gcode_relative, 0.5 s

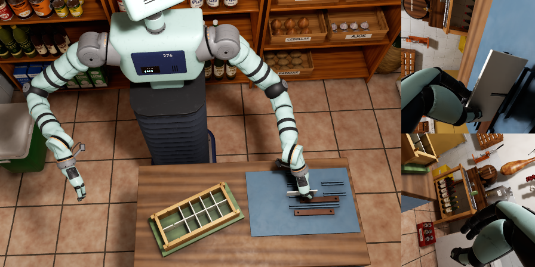R 476 -320 203, 39 -16 -91, 79 56 24, 24, tips 13 21 105, 18 57 105, 3 57 105. L 471 544 78, 0 51 -86, -100 1 0, 1, tips 13 -31 105, 18 -45 105, 4 -45 105. Base. Camera 910 164 1487, -45 -2 -89, 4 100 -4

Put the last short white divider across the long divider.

T1 G91 G1 X-0.3 Y0.0 Z0.3 A0.0 B0.0 C0.0 S23.9
T2 G91 G1 X0.0 Y-0.2 Z21.9 A0.0 B0.0 C0.0 S0.0
T2 M100 (thumb) -0.7 -2.2 -0.9
T2 M100 (index) 0.5 4.1 -0.8
T2 M100 (middle) -0.3 1.5 -1.4
